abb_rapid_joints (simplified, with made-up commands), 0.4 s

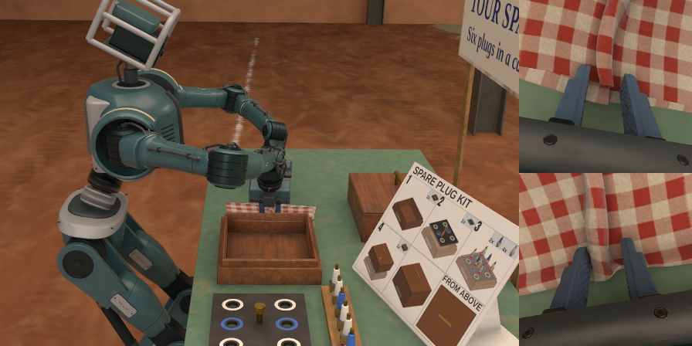R joints 95 39 -108 113 92 -57 -13, 408 -73 16, 3 31 -95, 100 -9 0, 30. L joints 77 40 -90 107 94 -59 -32, 415 39 17, -4 -51 -86, -100 9 0, 30. Torso joints 303. Base. Camera 347 -1848 841, 2 93 -36, 100 -1 1
T_ROB_R: MoveAbsJ [94.6,39.2,-107.9,113.0,91.6,-57.0,-12.9], v10, fine, tool0;
T_ROB_R: g_MoveTo 30.0;
T_ROB_L: MoveAbsJ [77.4,40.1,-89.8,107.4,94.2,-58.7,-32.1], v10, fine, tool0;
T_ROB_L: g_MoveTo 29.9;
Set_torso [303.0];
Set_base [0.0,0.0,0.0];

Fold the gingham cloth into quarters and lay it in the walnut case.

T_ROB_R: MoveAbsJ [94.1,39.3,-108.3,112.9,91.0,-56.5,-12.9], v20, fine, tool0;
T_ROB_R: g_MoveTo 10.7;
T_ROB_L: MoveAbsJ [77.1,39.9,-90.3,107.4,93.0,-58.3,-31.5], v10, fine, tool0;
T_ROB_L: g_MoveTo 10.4;
Set_base [-0.1,0.0,0.0];
